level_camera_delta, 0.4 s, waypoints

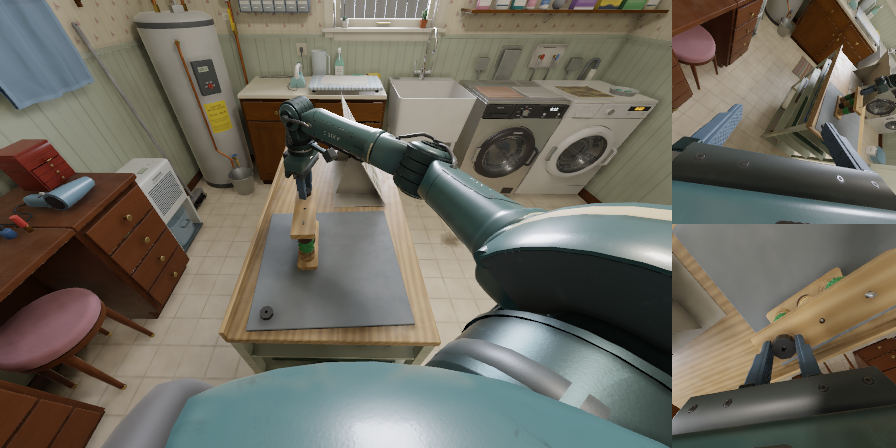R -85 401 546, 0 100 0, -31 0 -95, 30. L -523 226 -29, 0 64 77, 89 -35 29, 110. Base. Head -32 44. Camera 573, 0 70 72, 100 0 0

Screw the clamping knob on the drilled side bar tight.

R500500500500500500510 L500499500 B500500500 E500500
